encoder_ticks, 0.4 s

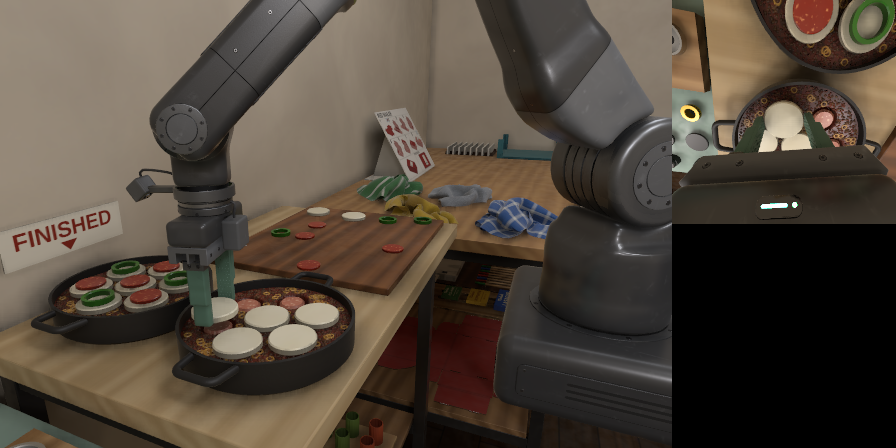R joints -33 44 91 0 45 18, 500 211 62, 0 0 -100, 26 -97 0, 57. Torso joints 508. Base. Camera 140 616 320, 41 -87 -29, -91 -42 -1
1671,2545,3081,2051,2565,2252,57,508,0,0,2048

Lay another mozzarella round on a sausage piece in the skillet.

1674,2544,3082,2051,2564,2249,56,508,0,0,2048
